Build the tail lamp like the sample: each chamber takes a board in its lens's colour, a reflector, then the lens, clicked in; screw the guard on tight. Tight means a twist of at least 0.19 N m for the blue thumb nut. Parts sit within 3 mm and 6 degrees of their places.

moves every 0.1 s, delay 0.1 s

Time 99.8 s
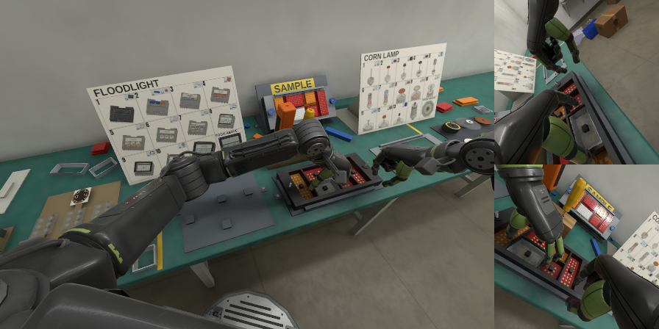C548 R596608332500600501472499596013t515527624i515566625m506543574r490540566l478539560e629580242 L562617337501600502405501470091t515506625i524401626m507400625r490459561l479460556e466588317 E512548

L499486499r500500502l500500502
L499482499r500500502l500500501
L499485500r500500502l500500501
hold
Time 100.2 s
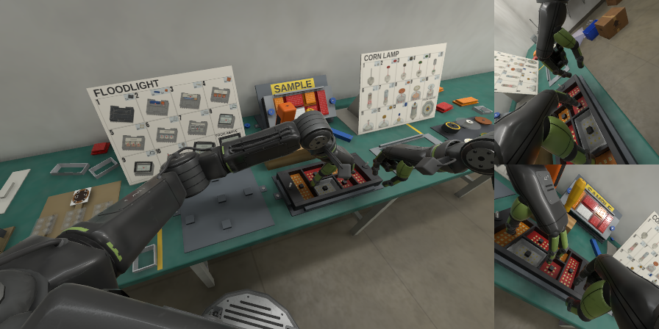C548 R596608332500600501472499596013t515527624i515566625m506543574r490540566l478539560e629579242 L562612337501600502405502470090t515506625i524401626m507400625r490459564l479460559e467585318 E512548

Lr500501501
Lr500501501
L498498499
R494498493500497500500 L491496498500499500500
R487497483500493500500 L481493498500497500500
R479496472500488499500 L468493497500496500500
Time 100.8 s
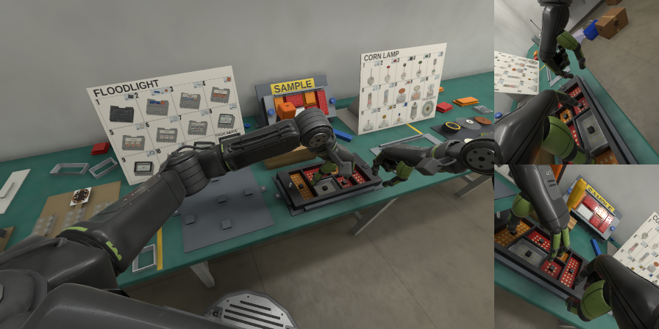C548 R595607331500600500470500595013t515527624i515566625m506543574r490540566l478539560e630579241 L561611337501600502405501469090t515506625i524401626m507400625r490460566l479461560e466585318 E512548

R472496464500485499500 L456494495500495500500
R469495460500483500500 L450496494500494500500
R468496458499482500500 L448497495499493500500
R468496458499482500500 L448497495499493500500e454502496
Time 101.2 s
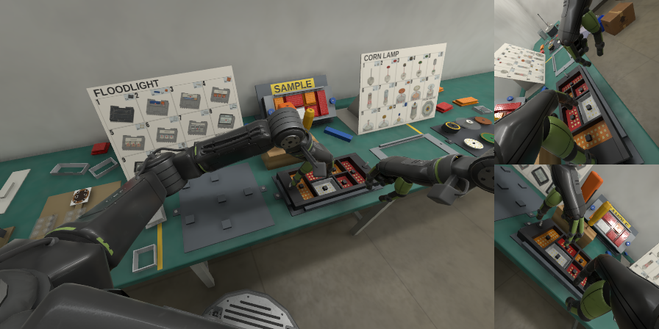C548 R585606317501600501451500587013t515527624i515566625m506543574r490540566l478539560e632576233 L544608335501600503407502462090t515506625i524401626m507400625r490460566l479461560e451588319 E512548

R469496459500483500500 L449497495499494501500
R472496463500484501500 L448496496499494501500
R478496470499487501500 L448496495499494500500
R486497482499492500500 L448497495499494500500
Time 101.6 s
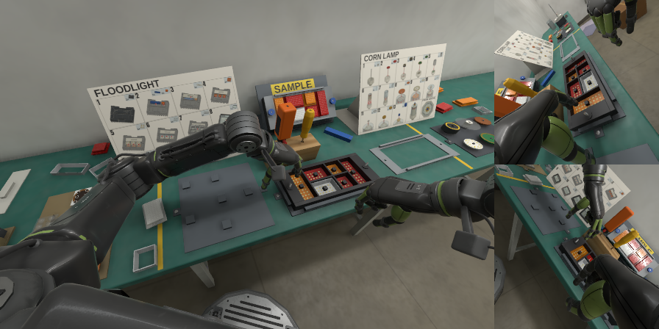C548 R572605300501600501431500572013t515527624i515566625m506543574r490540566l478539560e634570225 L522607333501600502412502453090t515506625i524401626m507400625r490460566l479461560e431589316 E512548

L448497495499493501500
R498499499 L449497495499493501500
L448497495499494500500
L448496495499494500500
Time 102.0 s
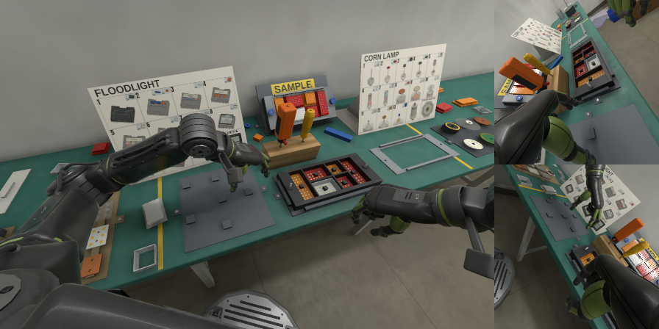C548 R569604296500600500426500567013t515527624i515566625m506543574r490540566l478539560e635569224 L500606331501600501417501444090t515506625i524401626m507400625r490460566l479461560e410587308 E512548

L448496495499494500500
R500499499 L449497495500494500500
L450497495500493501500
L456497496499494501500
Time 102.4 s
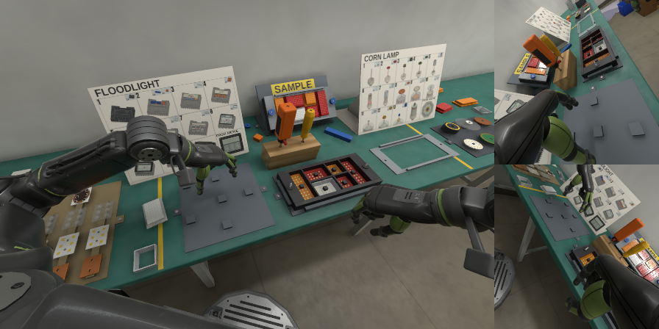C548 R569604296500600500426500567013t515527624i515566625m506543574r490540566l478539560e635569224 L478605329501600501422502437090t515506625i524401626m507400625r490460566l479461560e389579292 E512548

L465497496499496500500
L478498498499497500500
hold
L499500500500500500500
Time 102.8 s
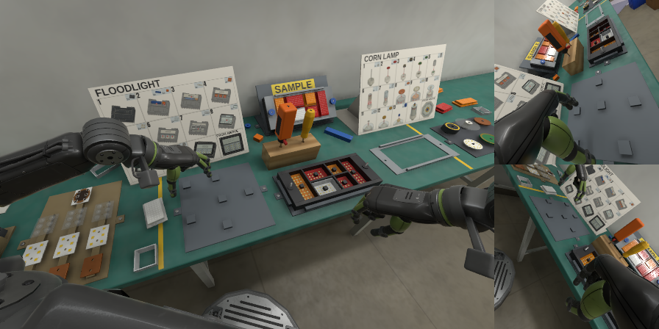C548 R569604296500600500426500567013t515527624i515566625m506543574r490540566l478539560e635569224 L463604328501600501427501432090t515506625i524401626m507400625r490460566l479461560e378566278 E512548

hold
hold
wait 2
L501500500
hold
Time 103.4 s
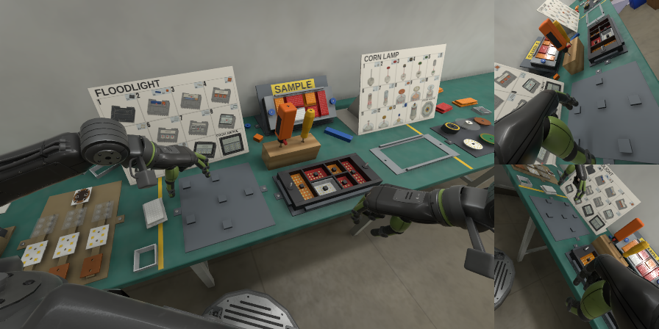C548 R569604296500600500426500567013t515527624i515566625m506543574r490540566l478539560e635569224 L463604327501600501427501432090t515506625i524401626m507400625r490460566l479461560e377566277 E512548

L501500500
hold
hold
hold
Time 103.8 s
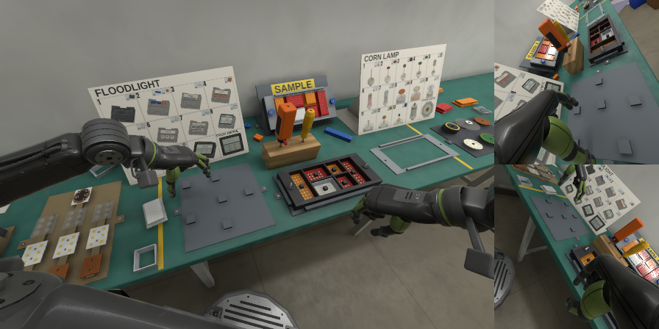C548 R569604296500600500426500567013t515527624i515566625m506543574r490540566l478539560e635569224 L463604328501600501427501432090t515506625i524401626m507400625r490460566l479461560e378566278 E512548

B499504505
B496513516
B493525531
B489536544
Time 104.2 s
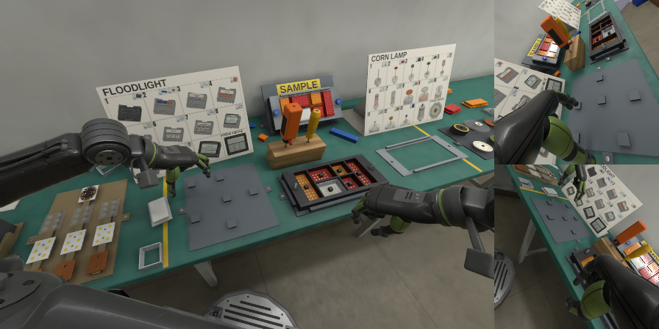C548 R568605296500600500426500567013t515527624i515566625m506543574r490540566l478539560e634569223 L463604327500600501427500432090t515506625i524401626m507400625r490460566l479461560e378566279 E512548

B486545556
B483551564
B481556570
B480558572
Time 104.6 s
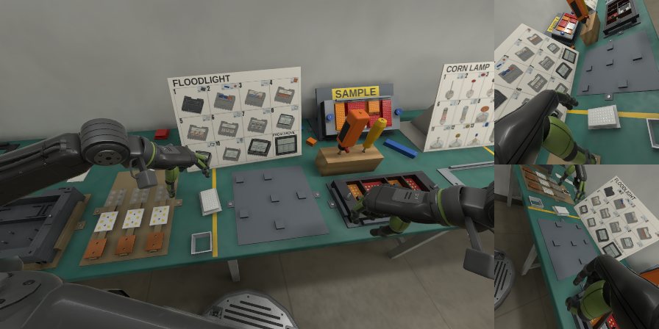C549 R568604295500600500426500567013t515527624i515566625m506543574r490540566l478539560e638569221 L463604327500600500427501432090t515506625i524401626m507400625r490460566l479461560e382566280 E512548

B480557571
B481554569
B484548561
B487542552
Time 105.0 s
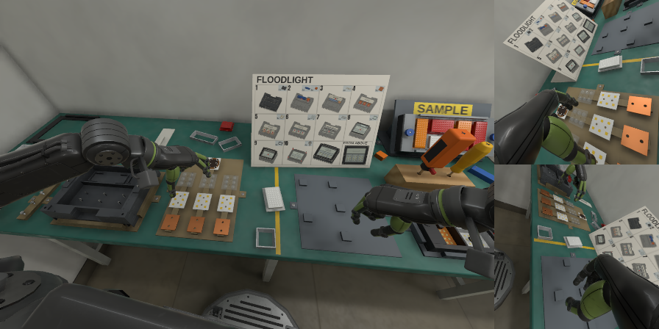C548 R569604295501600500426501567013t515527624i515566625m506543574r490540566l478539560e639569221 L464604327501600501427501432090t515506625i524401626m507400625r490460566l479461560e383566281 E512548

B490532540
B494521526
B497509512
hold
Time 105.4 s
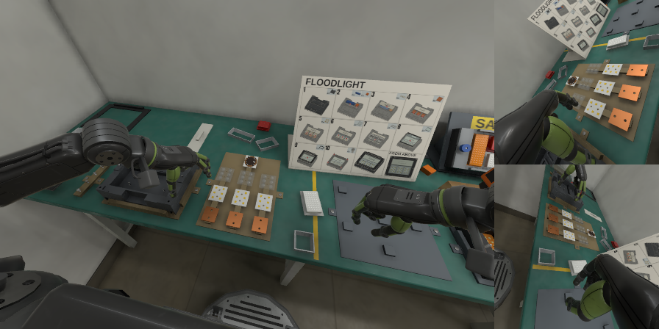C548 R570604296501600500426501567013t515527624i515566625m506543574r490540566l478539560e637569224 L464604327501600501427501432090t515506625i524401626m507400625r490460566l479461560e380566279 E512548

hold
hold
hold
hold
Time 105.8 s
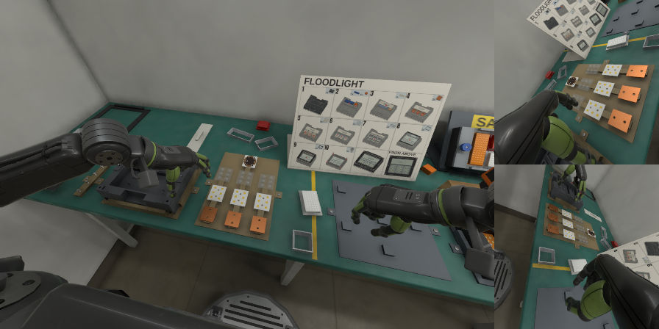C548 R569604296500600500426500567013t515527624i515566625m506543574r490540566l478539560e634569224 L463604328500600501427501432090t515506625i524401626m507400625r490460566l479461560e377566278 E512548

hold
hold
hold
Rt500499501i500501500m500500501
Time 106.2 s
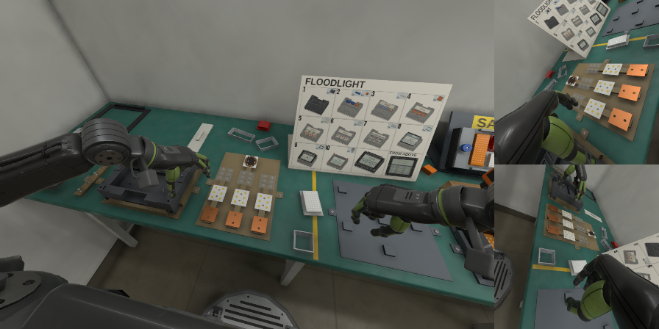C548 R569604296500600500426500567013t515527624i515566625m506543574r490540566l478539560e635569224 L463604328501600501427501432090t515506625i524401626m507400625r490460566l479461560e378566278 E512548

Rt499492502i500510502m500502508
Rt499479502i501523502m499511532
Rt500468499i504531499m497540547
Rt501470497i507527497m500558539
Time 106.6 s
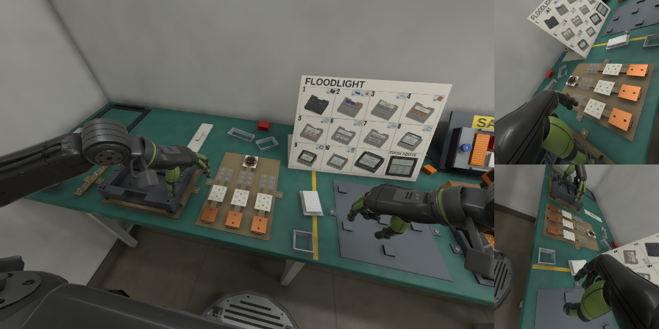C548 R569604296500600500426500567038t514513626i516584628m505548597r490540566l478539560e635569224 L463604328501600501427501432090t515506625i524401626m507400625r490460566l479461560e378566278 E512548

Ri506515497m501544517
Ri505507498m502525502
Rm501510499
hold
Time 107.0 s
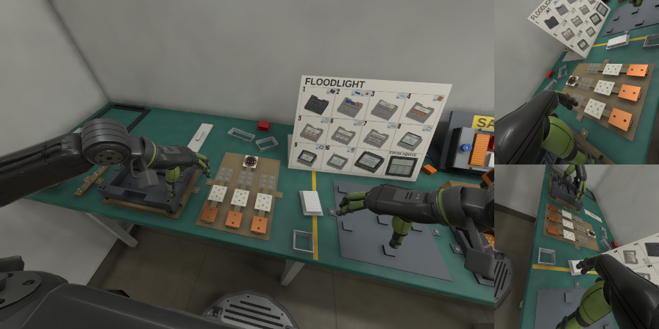C548 R569604296500600500426500567096t515489623i523605624m506602625r490540566l478539560e635569224 L463604328501600501427501432090t515506625i524401626m507400625r490460566l479461560e378566278 E512548

hold
R488501501500494500500t500509501i500491501m500494500 L504500511500499500500t500496500i500503500m500505500
R476504503500488500500m500489500 L509501525500498500500
R468506506500485500500t499508501i500492501m500494500 L513503538500496500500t500496499i500503499m500505500
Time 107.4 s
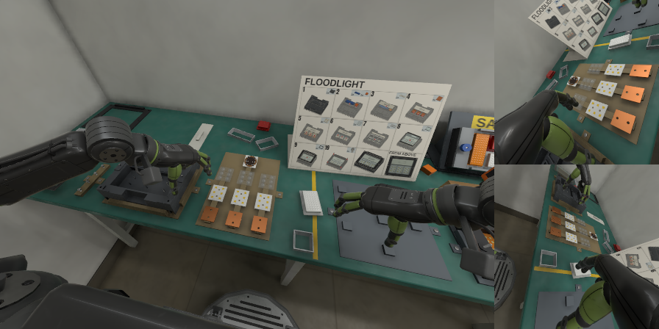C548 R565605296500600500422500562093t516493624i524600625m506602625r490540566l478539560e635571227 L464604331501600501428501431085t515503625i523403626m507403625r490460566l479461560e379568280 E512548

R465507507500483500500t499502500i500498500m500499500 L515503546500495500500t500496499i500503499m500505500
R463507506500482500500t500506501i500496501m500498501r500500499l501500499 L517502550500495500500t500496500i500504500
R464508505500482500500t500501500i500499500m500499500r499500500l501500500 L517502549500495501500t500495500i500502500
R466513504500482500500t500505500i500497500m500497500r500500499l500500499 L517502548501495501500t500499500i500502500
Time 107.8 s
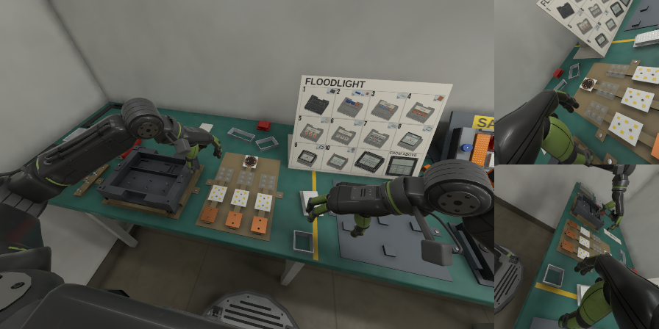C548 R550608298500600500409500541080t515500625i524594626m506597625r490540566l479539559e628584244 L471606351501600499432500426075t515498624i523407625m507409625r490460566l479461560e391579293 E512548

R470518504500483500500t500498500i500501500r500500501l500499500 L518502549501495500500
R481520502500488500500t500498500i500501500 L517502549501495500500
R492519500500493500500 L517502549502494500500
R499512498 L518502549502494500500
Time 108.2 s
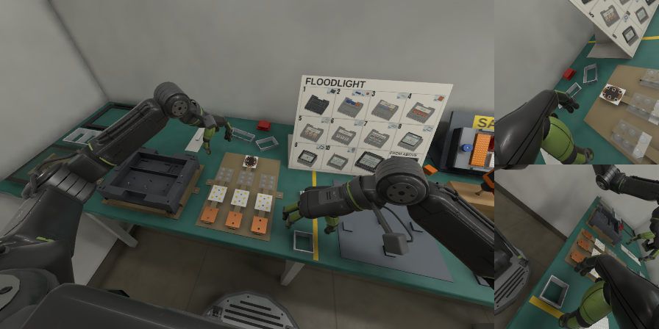C549 R540616300501600499402501520080t515499625i524595626m506595625r490540567l479539560e619592255 L478607372500600499438499421074t515498624i523409625m507409625r490460566l479461560e406583306 E512548

R501503498501499501500r500500499 L518501549501495500500
R501499499 L517501549501495500500
L516503550502495500500
L515507548502495501500
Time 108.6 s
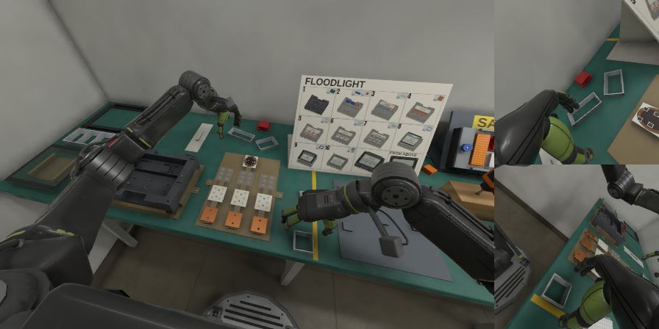C548 R539618300500600500402500518081t515499625i524595626m506595625r490540566l479538559e619594254 L486609394501600499444499417074t515498624i523409625m507409625r490460566l479461560e424581317 E512548

Rl500501500 L514511542501495500500
L509516527501496500500
L503518512502497500500
L499512504
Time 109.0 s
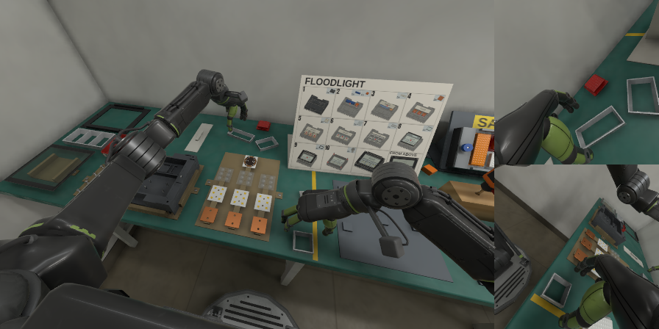C549 R539618300500600500402500518081t515499625i524595626m506595625r490540566l478539559e618594254 L491615409500600499449499414074t515498624i523409625m507409625r490460566l479461560e442576322 E512548

hold
R499499499 L499499499
hold
hold
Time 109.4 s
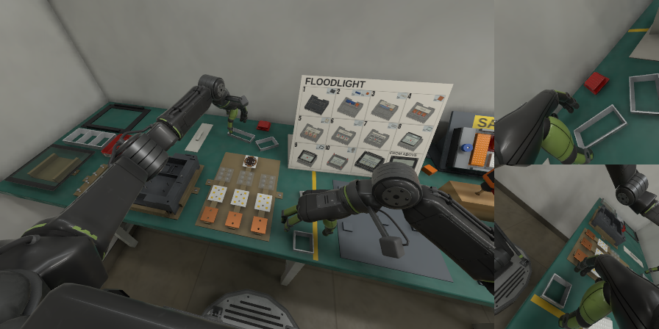C548 R539618300500600500402500518081t515499625i524595626m506595625r490540566l478539559e619594254 L491617409500600500450500413074t515498624i523409625m507409625r490460566l479461560e443577322 E512548

hold
hold
L499498499
hold
L499498499
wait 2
R499504496t500504500i500496500m500495500
R498508492
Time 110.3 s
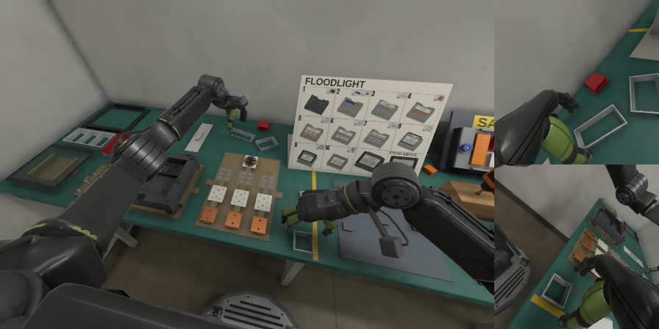C549 R539618300500600500402500518081t515499625i524595626m506595625r490540566l478539559e619594254 L490617409500600500450500413074t515498624i523409625m507409625r490460566l479461560e443577322 E512548

R498510489i500496500m500495500
R498511490t500503500i500496500m500496500
R498514492t500501500i500501500m501500500
R498514495t500505500i500498500m500497500
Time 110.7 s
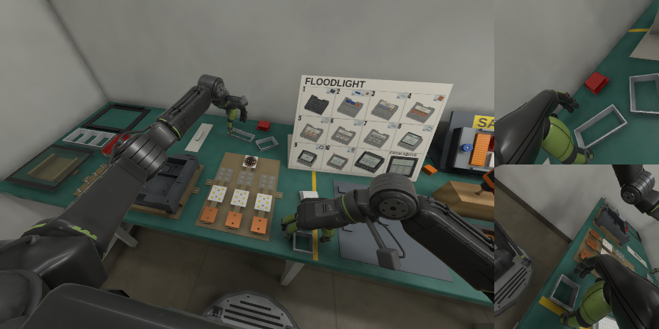C548 R539623296500600500402500518071t515503625i524590626m506589625r490540566l478539559e619595251 L490617409500600500450500413074t515498624i523409625m507409625r490460566l479461560e443577322 E512548

R499509497t500502500m500499500
Rt500505500i500497500m500496500
R500500499499500499500t500512499i500493500m500493499r500500497l500500497
Rt501513499i499493500l501500497
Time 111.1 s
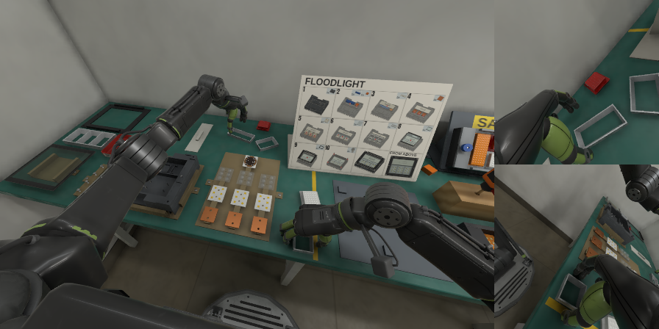C548 R538627295500600500402500518066t515506625i524588626m506587625r490540566l478539559e619597249 L490617409500600500450500413074t515498624i523409625m507409625r490460566l479461560e443577322 E512548

Rt500509500m500497500r500500497
Rt500491500i500503500m500506501r500500502l500500502
Rt499487500i500505500m500507501r500500502l500500502
Rt499486500i501506500r500500502
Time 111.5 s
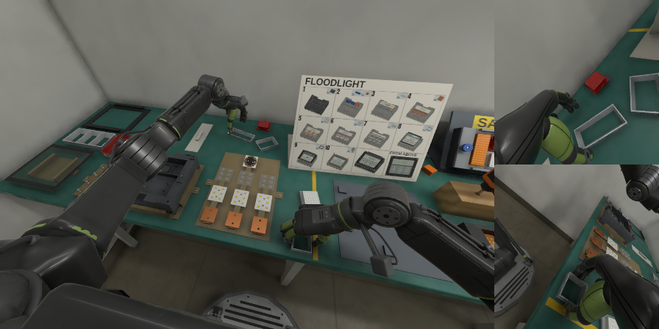C548 R538627295500600499402500518052t515516624i523583626m506583625r490540563l479539557e619597249 L490617409500600500450500413074t515498624i523409625m507409625r490460566l479461560e443577322 E512548

Rt500495500r500500501l500500501
Rt501500500i501500500m500504501r500500501
R500497500501499500500t500502500i500499500
R500496500t500502500m500505501
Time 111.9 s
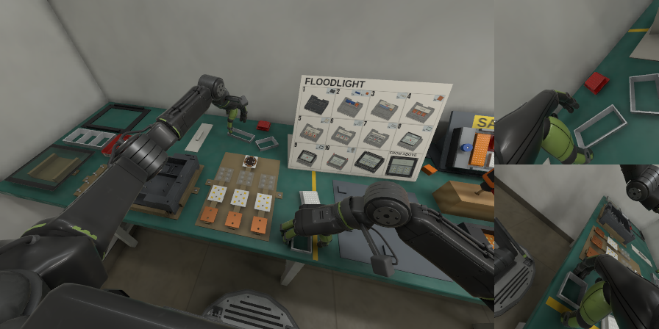C548 R538627295500600499402500518068t515504624i524589626m506586625r490540566l478539559e619597249 L490617409500600500450500413074t515498624i523409625m507409625r490460566l479461560e443577322 E512548

Rm500501500
Ri500499500m500499499
Rm500498499 Lt500495500i500504500m500504500
L498506496t500493500i500506500m500505500
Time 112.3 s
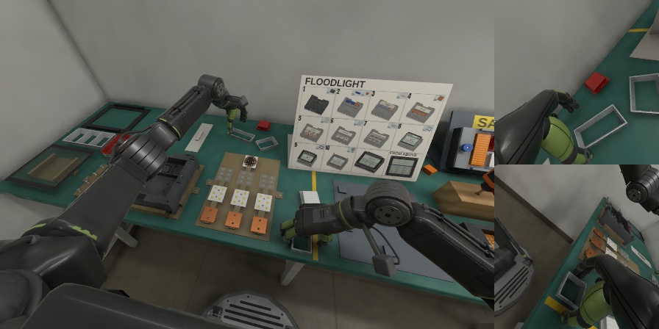C548 R538626295500600500402500517067t515506624i524588626m506588625r490540566l478539559e619596249 L490617409500600500450500413074t515498624i523409625m507409625r490460566l479461560e443577322 E512548

L496516494500499500500i500506500m500505500
L497520494i500501500m500501500
L501518496t500492500i500504500m500504500r500500499l500500499
L502510498t500497500i500502500m500501500r500499500l500501500
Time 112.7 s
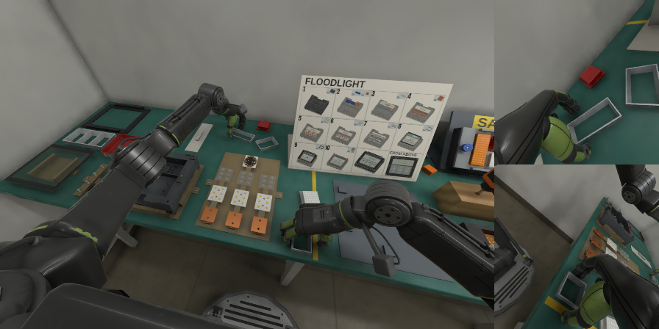C548 R538626295500600500402500517066t515506624i524587626m506588625r490540566l478539559e619596249 L490624408500600500451500413062t515491624i523415625m506414625r490460566l479461560e441581321 E512548

Lt500501500i500501500m500502500r500500501
L500501498r500500501
hold
hold
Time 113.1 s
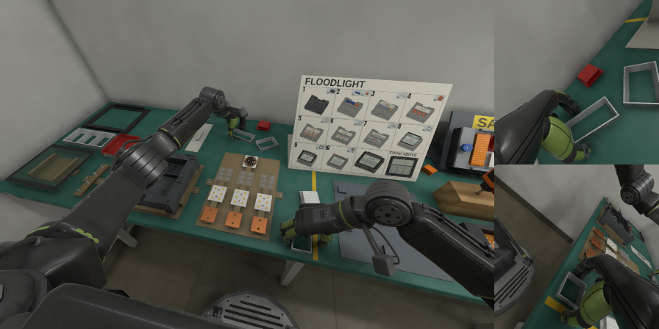C548 R538626295500600500402500517066t515506624i524587626m506588625r490540566l478539559e619596249 L490625408500600501451501413059t515490624i523416625m506416625r490460566l478462560e442582321 E512548

L500498499i501500500
L500495499499499501500m500500501
L500495499
L499496499500500500500
hold
